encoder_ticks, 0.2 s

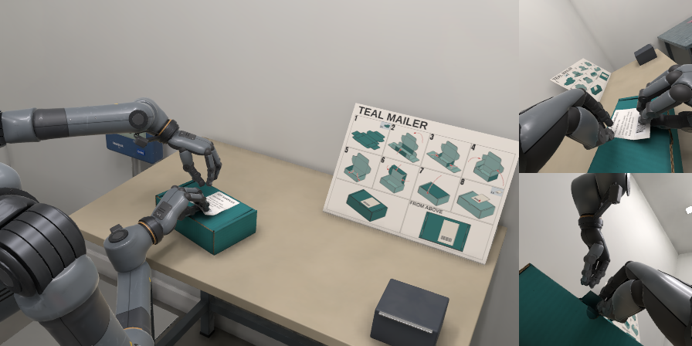R joints 11 15 -43 89 -89 -55 102, 608 -45 90, 89 -14 -43, 42 -5 91, 0, tips 17 38 123, 24 51 124, 6 51 124, -13 47 120. L joints 61 39 -54 84 85 -44 -13, 677 -14 115, 8 -27 -96, -50 82 -27, 4, tips 17 -37 124, 24 -57 125, 6 -57 124, -13 -57 121. Torso joints 621. Base. Camera -269 -788 801, 74 48 -48, 57 -82 5
2175,2222,1554,3061,1040,1424,3213,0,17,38,123,24,51,124,6,51,124,-13,47,120,2737,2497,1435,3005,3011,1549,1899,4,17,-37,124,24,-57,125,6,-57,124,-13,-57,121,621,0,0,2048

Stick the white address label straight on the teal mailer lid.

2174,2222,1553,3061,1040,1424,3214,0,19,46,121,23,45,122,6,48,123,-13,45,120,2750,2446,1393,2986,2959,1586,1950,4,17,-37,124,24,-57,125,6,-57,124,-13,-57,121,622,0,0,2048
